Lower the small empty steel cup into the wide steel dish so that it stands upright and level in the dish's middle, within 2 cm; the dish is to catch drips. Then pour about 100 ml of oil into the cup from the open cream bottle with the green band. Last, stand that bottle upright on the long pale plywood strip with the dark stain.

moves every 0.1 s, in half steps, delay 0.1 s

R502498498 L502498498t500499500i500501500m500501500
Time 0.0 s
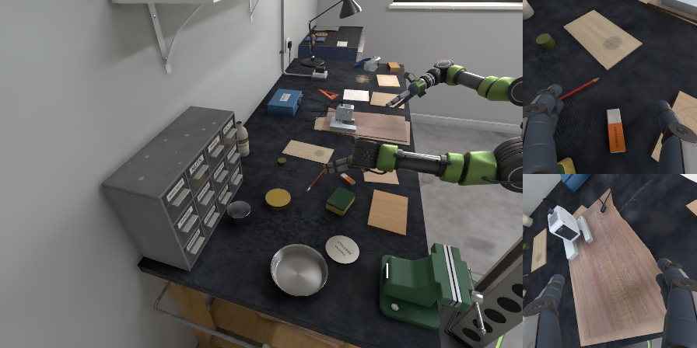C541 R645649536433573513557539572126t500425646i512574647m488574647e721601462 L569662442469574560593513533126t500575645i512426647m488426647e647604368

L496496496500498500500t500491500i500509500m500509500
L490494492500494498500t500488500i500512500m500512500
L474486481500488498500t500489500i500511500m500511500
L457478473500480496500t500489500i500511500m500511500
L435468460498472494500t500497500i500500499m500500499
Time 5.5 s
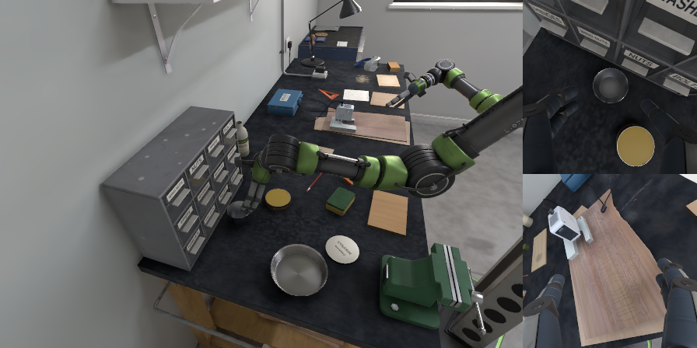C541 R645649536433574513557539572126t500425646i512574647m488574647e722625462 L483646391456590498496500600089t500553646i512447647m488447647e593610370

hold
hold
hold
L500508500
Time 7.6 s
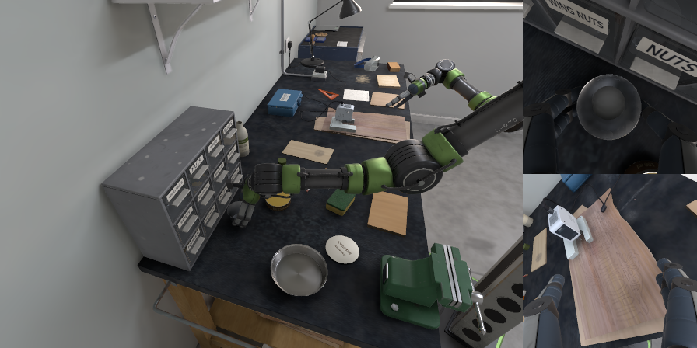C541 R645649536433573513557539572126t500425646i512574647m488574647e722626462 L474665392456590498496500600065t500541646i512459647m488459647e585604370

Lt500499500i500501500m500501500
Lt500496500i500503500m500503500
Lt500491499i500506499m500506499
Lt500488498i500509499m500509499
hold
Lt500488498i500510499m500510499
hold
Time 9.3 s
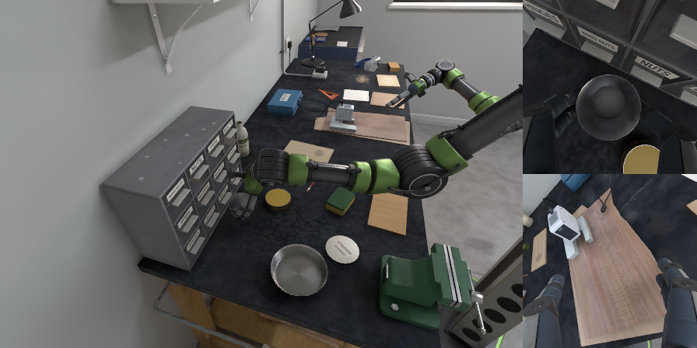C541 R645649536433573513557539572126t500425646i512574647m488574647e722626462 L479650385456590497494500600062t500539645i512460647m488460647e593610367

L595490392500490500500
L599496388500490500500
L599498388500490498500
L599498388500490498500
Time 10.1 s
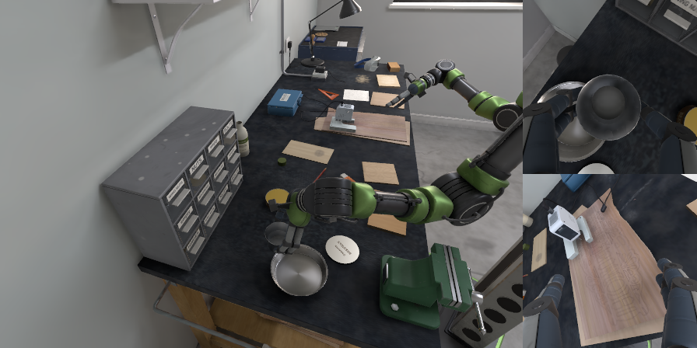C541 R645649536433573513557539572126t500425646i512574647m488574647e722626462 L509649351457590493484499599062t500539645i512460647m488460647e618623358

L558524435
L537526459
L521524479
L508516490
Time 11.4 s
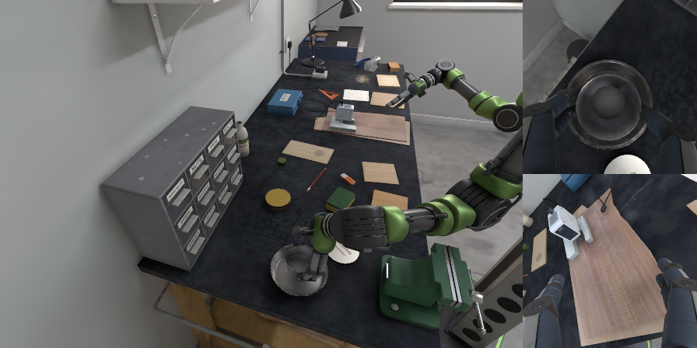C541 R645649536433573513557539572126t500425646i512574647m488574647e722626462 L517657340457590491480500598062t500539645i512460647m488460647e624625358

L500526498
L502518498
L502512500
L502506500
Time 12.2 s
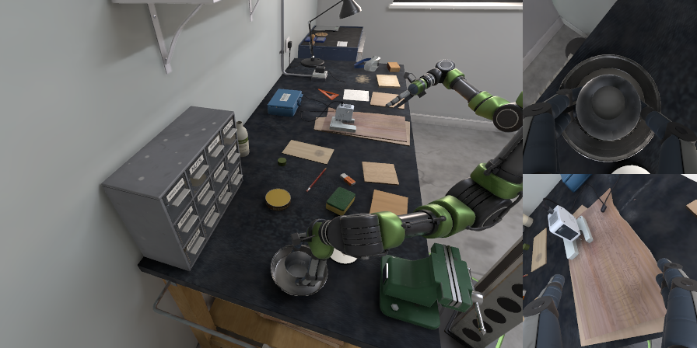C541 R645649536433573513557539572126t500425646i512574647m488574647e722626462 L517662340457590491480500598062t500539645i512460647m488460647e624625358

Lt500497500i500503500m500503500
Lt500501500i500499500m500499500
Lt500502500i500498500m500498500
Lt500503500i500496500m500496500
Lt500504500i500496500m500496500
Lt500508500i500494500m500494500
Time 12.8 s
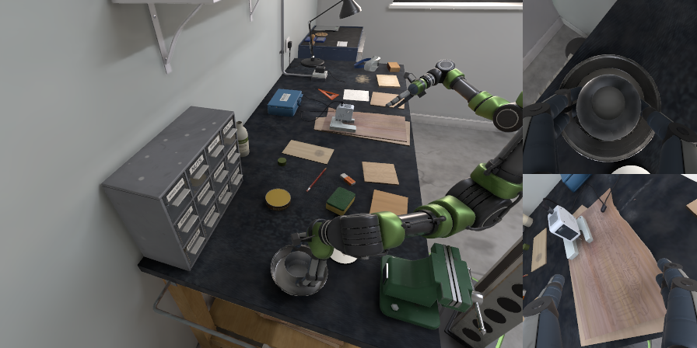C541 R645649536433573513557539572126t500425646i512574647m488574647e721626462 L517662340457590491480500598070t500543645i512456647m488456647e624625358

Lt500506500i500496500m500496500
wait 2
L502496500t500503500i500497500m500497500
L502490500
L502478500
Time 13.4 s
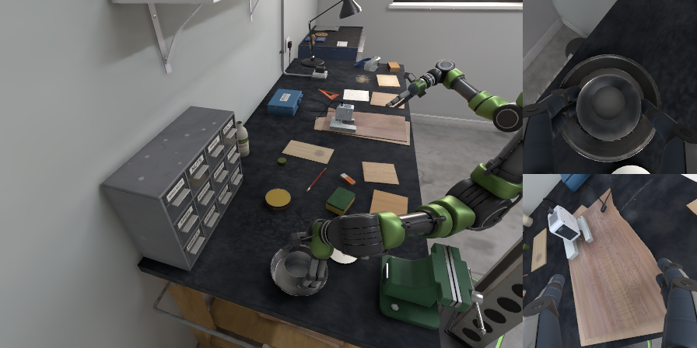C541 R645649536433573513557539572126t500425646i512574647m488574647e721626462 L517661340457590491480500598082t500550645i512451647m488451647e624625358

L502460500
L502440500
L502424510502500502500
L497414524
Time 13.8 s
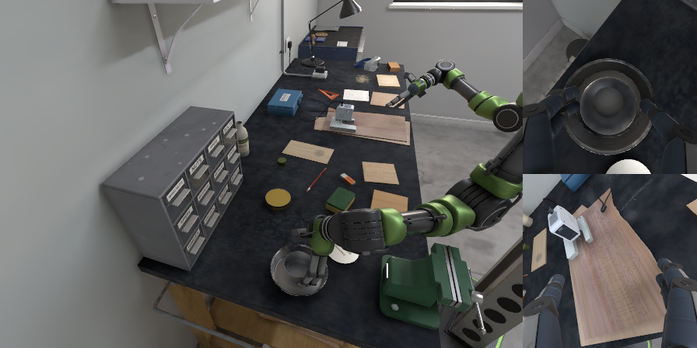C541 R645649536433573513557539572126t500425646i512574647m488574647e722626462 L517655340457590491480500598084t500551645i512450647m488450647e623624358

L495416548502502506500
L490424572500504508500t500496500i500504500m500504500
L486438598500508512500i500502500m500502500
L481450620500510514500i500503500m500503500
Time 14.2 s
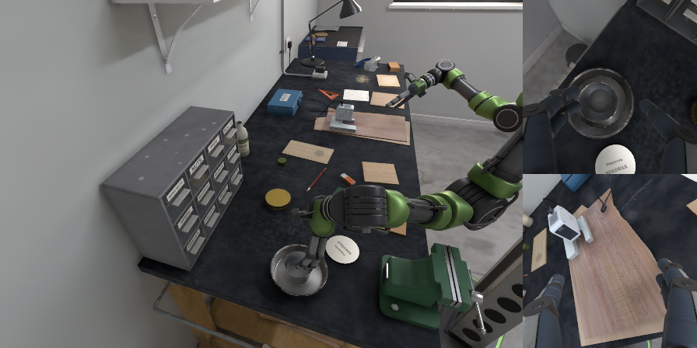C541 R645649536433573513557539572126t500425646i512574647m488574647e722626462 L516643348454588492481499598081t500550645i512451647m488451647e622624359

L479460632500510514500t500496500i500503500m500503500
L477464637500510516500t500492500i500506500m500506500
L476466641500510516500t500500501i500501500m500501500
L476466641502510516500t500503500
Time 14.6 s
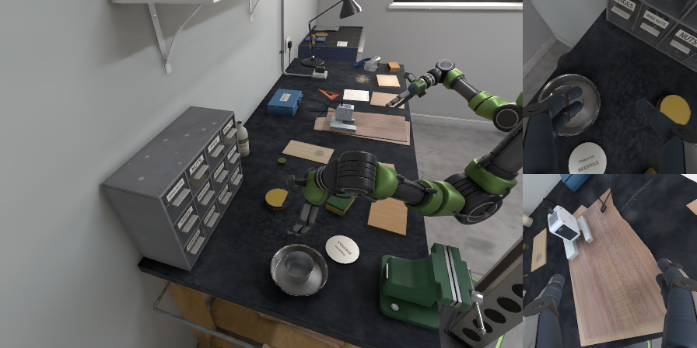C541 R645649536433573513557539572126t500425646i512574647m488574647e721626462 L512636368447585494487499599071t500543645i512456647m488456647e622625365

L476466643502510518500t500504500
L476466641502510518500
L476466641500510518500
L476466641500510516500
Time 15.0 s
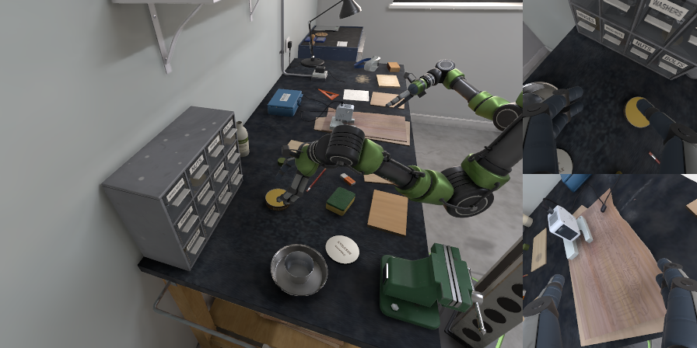C541 R645649536433573513557539572126t500425646i512574647m488574647e722626462 L508632388440580496491498600075t500547646i512454647m488455647e621624369

L476466641500510516500
L476466641502512516500
L478466642502512518500
L476466641502512518500
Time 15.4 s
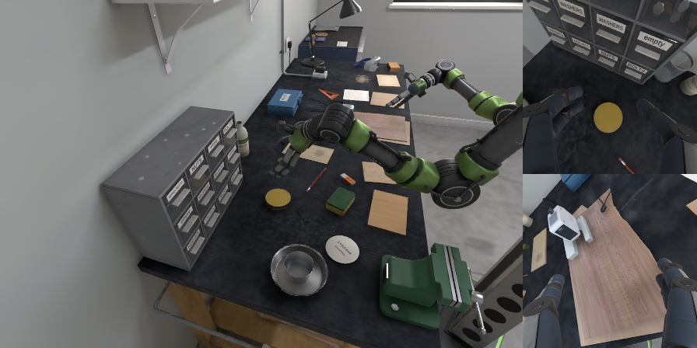C541 R645649536433573513557539572126t500425646i512574647m488574647e722626462 L503626414433574500497498600076t500547646i512454647m488454647e616622377

L476466641500510518500
L476466641500510516500
L476464641500510516500
L476466641502510516500
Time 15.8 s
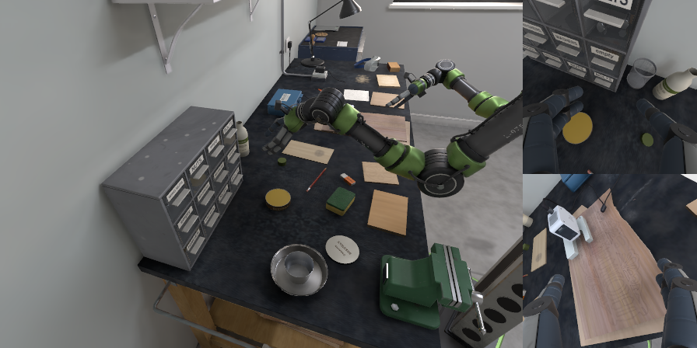C541 R645649536433573513557539572126t500425646i512574647m488574647e722626462 L499621433427568503502498600076t500547646i512454647m488454647e612620383

L476466641502510516500
L476466641502512516500
L476466639500512518500
L479468636500510516500
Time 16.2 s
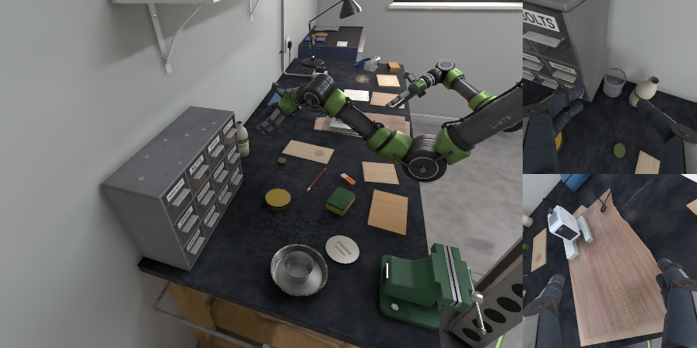C541 R645649536433573513557539572126t500425646i512574647m488574647e722626462 L494616459421561508509499600076t500547646i512454647m488454647e604613395

L481470622500510516500
L483474604502508512500
L488480576502506510500
L493486552
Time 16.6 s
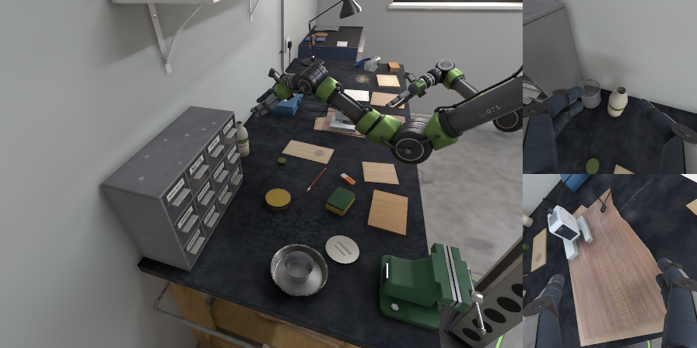C541 R645649536433573513557539572126t500425646i512574647m488574647e722626462 L491612476417555511513500599076t500547646i512454647m488454647e601607403

L497490528500502504500
L500494512500502502500
hold
hold
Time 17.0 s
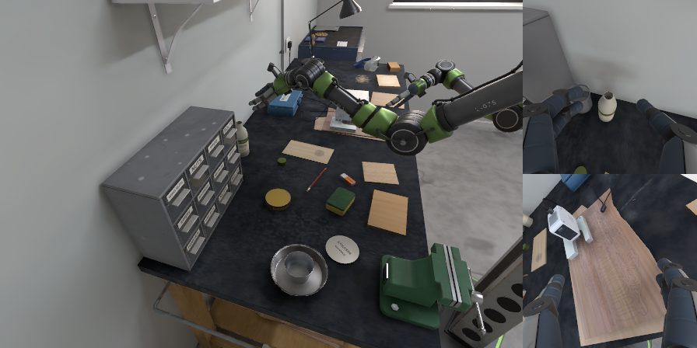C541 R645649536433573513557539572126t500425646i512574647m488574647e722626461 L490610483416553512515500599076t500547646i512454647m488454647e599604407

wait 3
L502498496
L500498496
hold
hold
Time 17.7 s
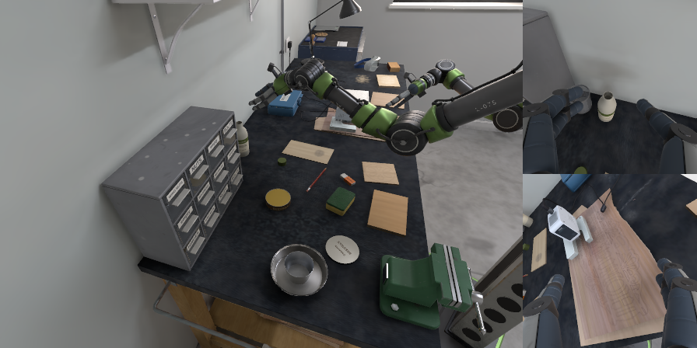C541 R645649536433573513557539572126t500425646i512574647m488574647e722626462 L490610483416553513515500599076t500547646i512454647m488454647e599604406

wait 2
L502502498
R502496498e498508504 L502506498e498508502
Re498516506 L502514498e498516502
Re498524508 L502522498e498524502
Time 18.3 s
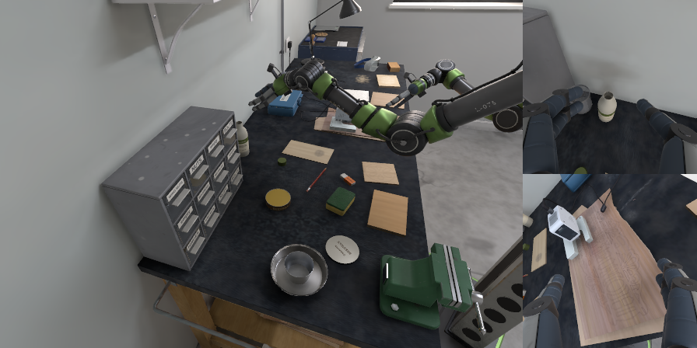C541 R645649536433573513557539572126t500425646i512574647m488574647e722627462 L490611483416553513515500599076t500547646i512454647m488454647e599605406

Re496530510 L502528498e498530502
Re496536510 L502534498e498536502
Re496542512 L502542498e498542502
Re494546514 L502546498e498548502
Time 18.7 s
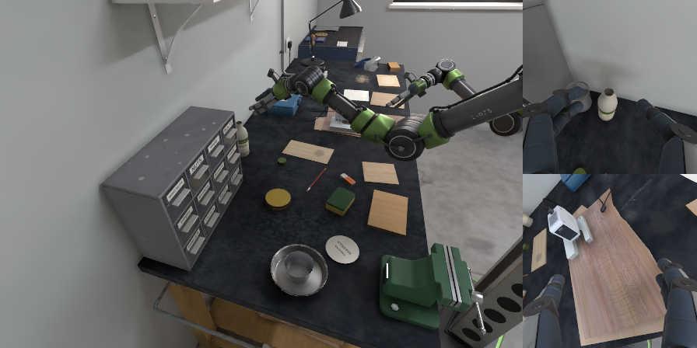C541 R645649536433573513557539572126t500425646i512574647m488574647e721633463 L490617483416553513515500599076t500547646i512454647m488454647e599611406

Re494550516 L502552498e498552502
Re494552518 L502554498e498554502
Re494552520 L502556498e498556502
Re492552520 L502556498e498556502
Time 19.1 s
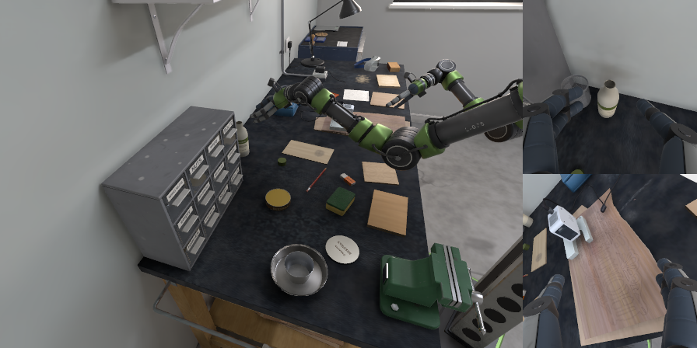C541 R645649536433573513557539572126t500425646i512574647m488574647e720641465 L490625483416553513515500599076t500547646i512454647m488454647e599619406

Re491552522 L502556498e498556502
Re491552522 L502554498e498556502
Re491548522 L502552498e498552502
Re491544522 L500546498e498548502
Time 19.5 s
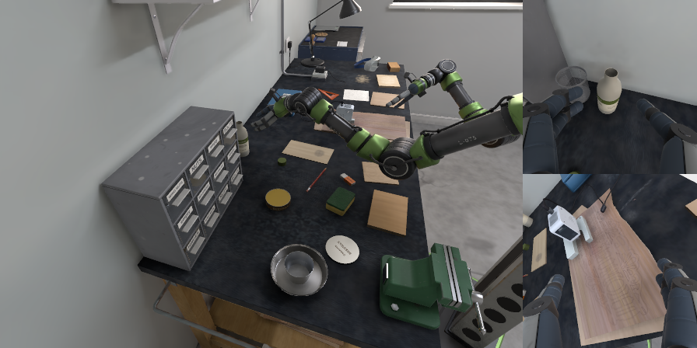C541 R645649536433574513557539572126t500425646i512574647m488574647e720647467 L490633483416553513515500599076t500547646i512454647m488454647e599626406

Re492538520 L500542498e498542502
R500500498e494532518 L500536498e498536502
Re494526516 L502530498e498530502
L502522498e498522502
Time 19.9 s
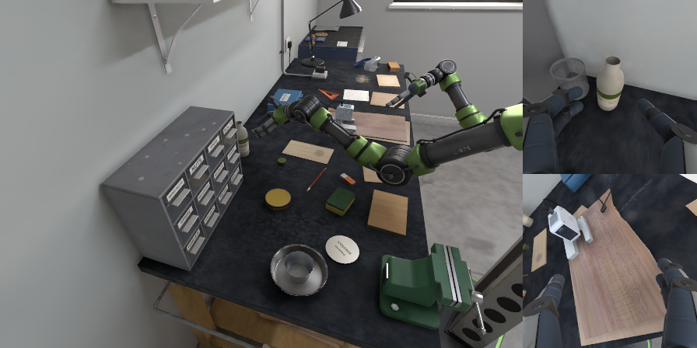C541 R645649536433573513557539572126t500425646i512574647m488574647e719654470 L489640483416553513515500599076t500547646i512454647m488454647e599634406

R502500498 L502514498
hold
hold
hold
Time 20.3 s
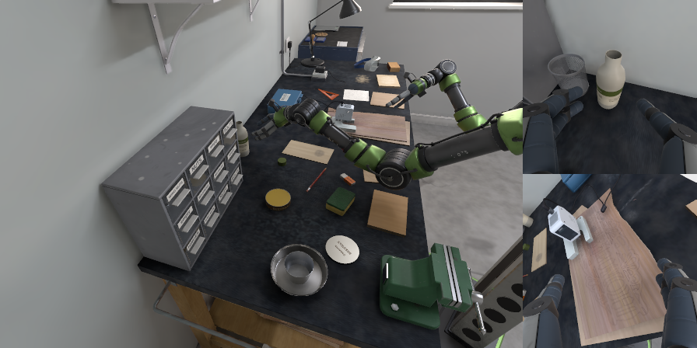C541 R645649536433573513557539572126t500425646i512574647m488574647e718656471 L489643483416553513515500599076t500547646i512454647m488454647e599637406

L494506500
L482514502
L464526505
L448536507
L436540508
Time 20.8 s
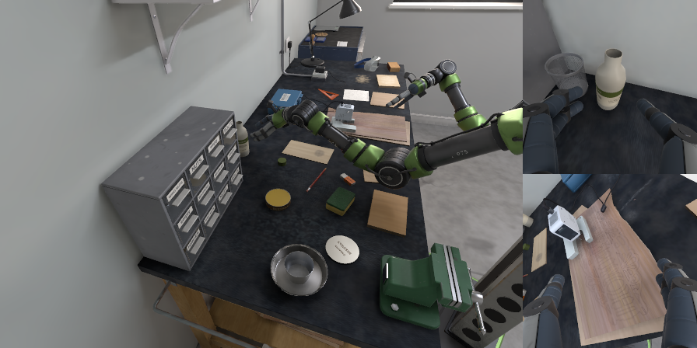C541 R645649536433573513557539572126t500425646i512574647m488574647e718656471 L486645484416553513515500599076t500547646i512454647m488454647e596634407

L432542508t500496500i500504500m500504500
L438538506i500503500m500503500
L448532505t500497500i500503500m500503500
L464524503t500495500i500504500m500504500
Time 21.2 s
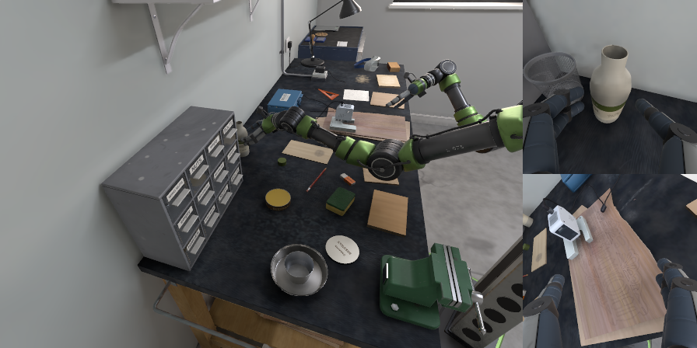C541 R645649536433573513557539572126t500425646i512574647m488574647e718656471 L476652485416553513515500599070t500544646i512457647m488457647e589626410

L476514501t500499500i500501500m500501500
hold
hold
Lt500501500
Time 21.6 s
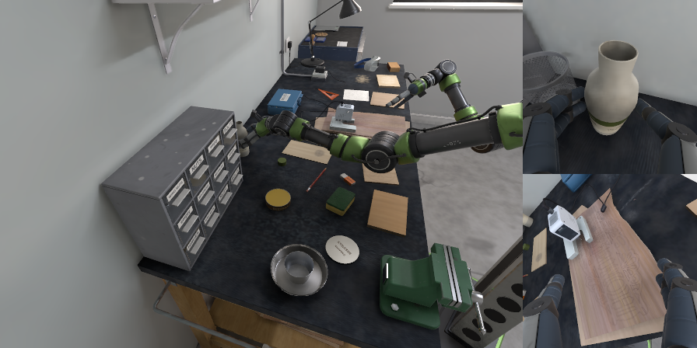C541 R645649536433573513557539572126t500425646i512574647m488574647e718656471 L471655486416553513515500599067t500542646i512459647m488459647e586623411

Lt500496500i500504500m500504500
L502498498t500495500i500505500m500505500
Lt500495500i500505500m500505500
Lt500495500i500505500m500505500
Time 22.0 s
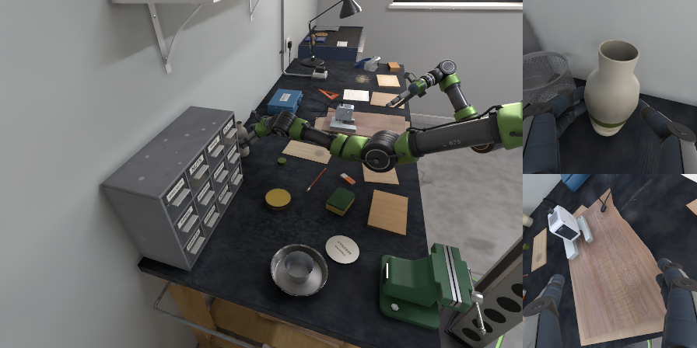C541 R645649536433573513557539572126t500425646i512574647m488574647e718656471 L471655486416553513515500599060t500539646i512462647m488462647e586623411

Lt500500499i500505500m500501500
Lt500501500i500501500
Lt500493499i500504499m500505499
Lt500485498i500509499m500510499
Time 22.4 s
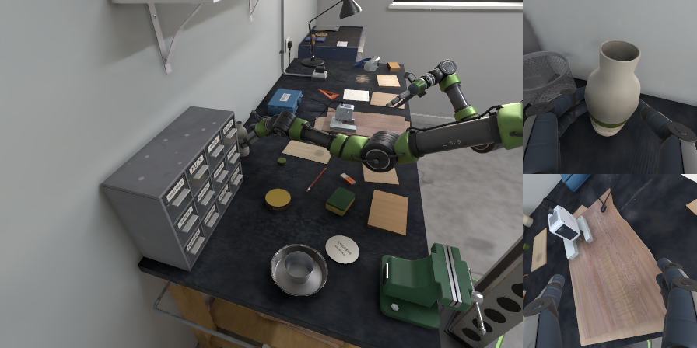C541 R645649536433573513557539572126t500425646i512574647m488574647e718656471 L471655486416553513515500599058t500539645i512464647m488463647e586623411

Lt500480496i500513498m500514498
hold
Lt500481496i500515497m500515497
Lt500482496
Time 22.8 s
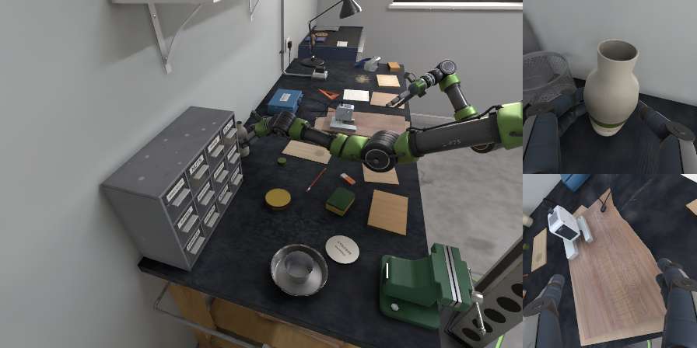C541 R645649536433573513557539572126t500425646i512574647m488574647e718656471 L471655486416553513515500599055t500536645i512465647m488464646e586623411

hold
hold
R502494500 L502492498
R502482500e498484504 L502480498e498480502
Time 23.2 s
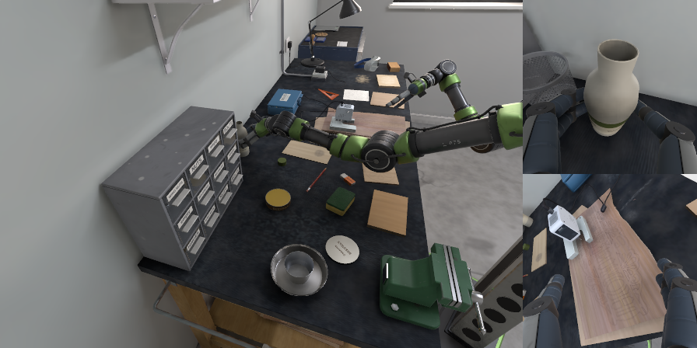C541 R645649536433573513557539572126t500425646i512574647m488574647e718656471 L471655486416553513515500599055t500536645i512465646m488464646e586623411

R502464500e498466504 L502462498e498462502
R502444498e498450504 L502440498e498446502
R502434498e498442506 L504428498e498440502
R502434498e498440506 L504430498e498438502
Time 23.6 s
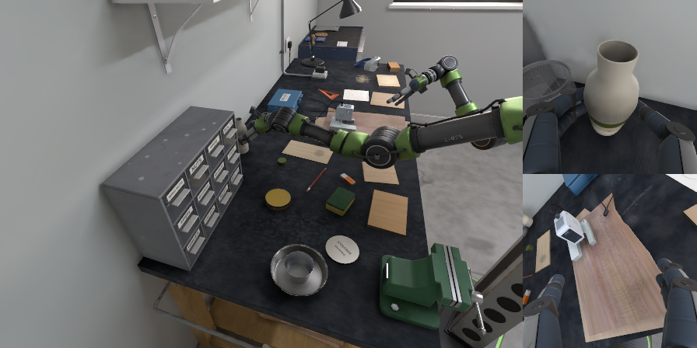C541 R645642537433573513557539572126t500425646i512574647m488574647e718650472 L471648486416553513515500599055t500536645i512465646m488464646e586617411

R502436498e498440504 L504434498e498438502
R500440498e498440504 L504438498e498438502
R500444498e498442500 L502442498e498436502
R502456498e500446496 L502454498e498438502
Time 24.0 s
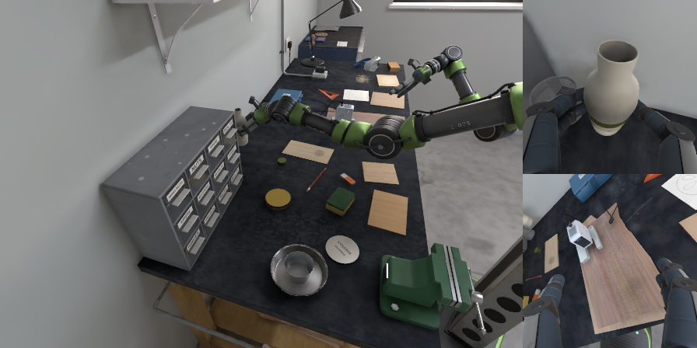C541 R645632537433573513557539572126t500425646i512574647m488574647e718641472 L471638486416553513515500599055t500536645i512465646m488464646e586608411

hold
hold
hold
hold
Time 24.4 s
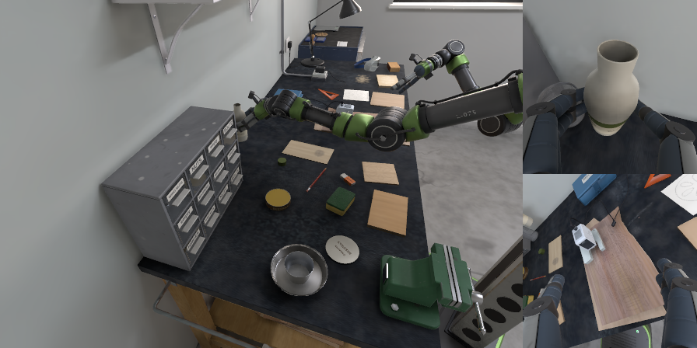C541 R645629536433573513557539572126t500425646i512574647m488574647e718637471 L471635486416553513515500599055t500536645i512465646m488464646e586603411

L510494492
L518494482
L535494463500496500500
L551494445
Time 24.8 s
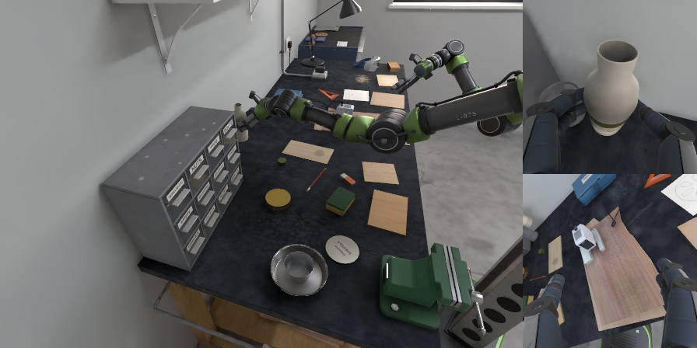C541 R645629537433573513557539572126t500425646i512574647m488574647e718637471 L473635484416553512515500599055t500536645i512465646m488464646e588607409

L570492424500492500500
L584492408500492500500
L595492396500490502500
L601492390500490502500
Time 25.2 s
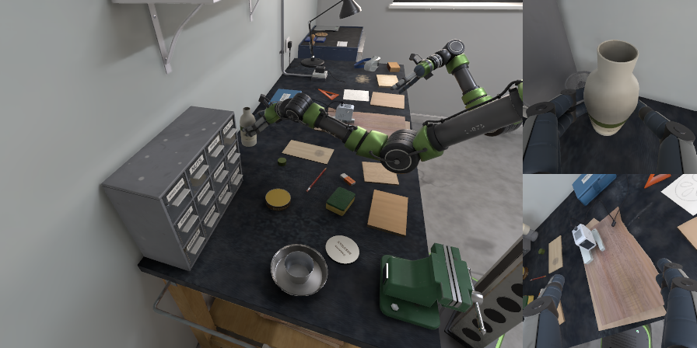C541 R645629536433573513557539572126t500425646i512574647m488574647e718637471 L483634473416553510512500599055t500536645i512465646m488464646e596617403

L603494389500490500500
L603494389500488500500
L603494389500488500500
L603494389500488500500
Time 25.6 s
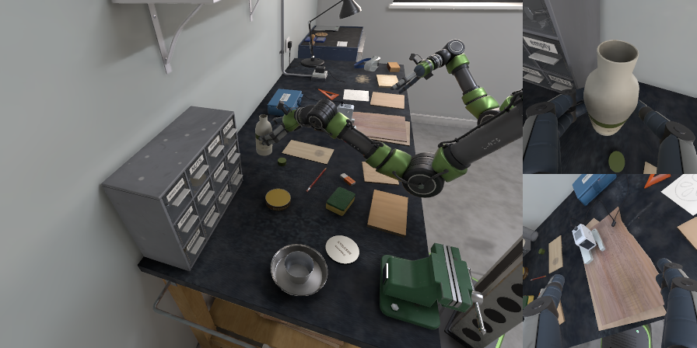C541 R645629536433573513557539572126t500425646i512574647m488574647e718637471 L500633454415553505505500600055t500536645i512465646m488464646e615633389

L605492389500490500500
L603492389500490500500
L603492389500490500500
L603494389498490500500
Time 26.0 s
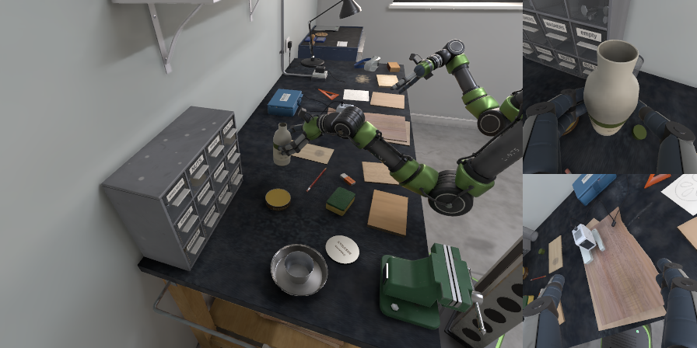C541 R645629536433573513557539572126t500425646i512574647m488574647e718637471 L517633437415553501500499600055t500536645i512465646m488464646e631639378

L603494389498490500500
L603494389498488500500
L599494386500488500500
L595496386498488500500
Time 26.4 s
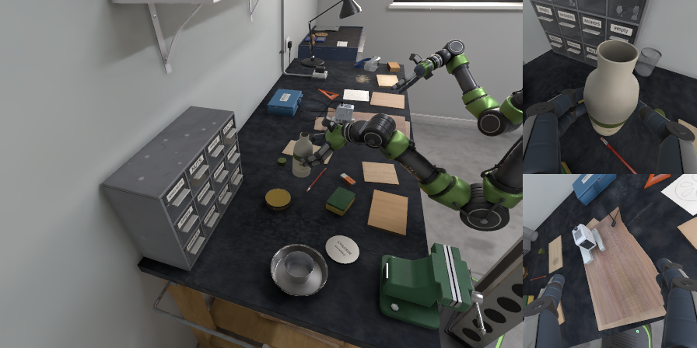C541 R645629536433573513557539572126t500425646i512574647m488574647e718637471 L532632419415553496495500600055t500536645i512465646m488464646e648641367

L579498382492490498500
L561502379486492494500
L535506375478492491500
L511510368472492487500
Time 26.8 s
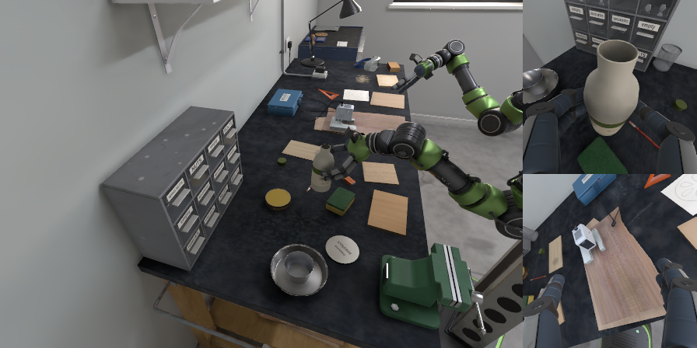C541 R645629536433573513557539572126t500425646i512574647m488574647e718637471 L543632401417554489490506599055t500536645i512465646m488464646e663640362

L489512364466492485500
L476514359462494483500
R500498498 L468516357460494483500
L466516357458494481500
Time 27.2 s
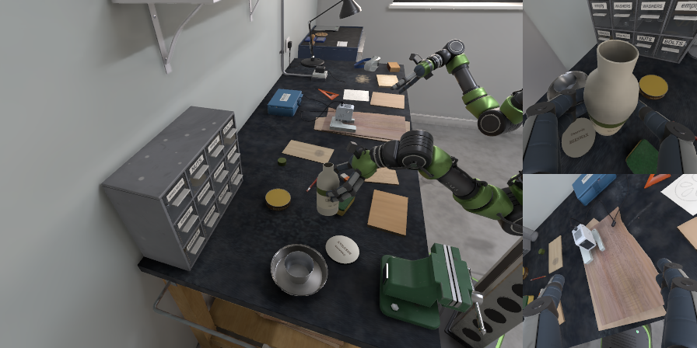C541 R645629537433573513557539572126t500425646i512574647m488574647e718637471 L541634382421557477488522597055t500536645i512465646m488464646e663640364

L466516357458494481500
L466516357458494481500
L466516355458494481500
L464516355458494481500
